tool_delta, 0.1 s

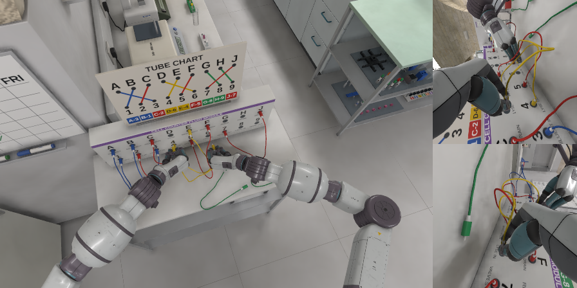R -8 1051 486, -29 50 82, -95 -5 -30, 1, tips 21 42 153, 24 70 155, 9 56 79. L -172 958 436, -23 50 83, -95 6 -29, 0, tips 21 -43 153, 24 -71 155, 9 -56 78. Base. Camera 2002, 0 90 44, 100 0 0

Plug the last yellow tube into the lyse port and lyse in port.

R492507516500500500499t502515496i503484494m500500500 L491499516500500500501t502485495i503515495m500500500 B500500500
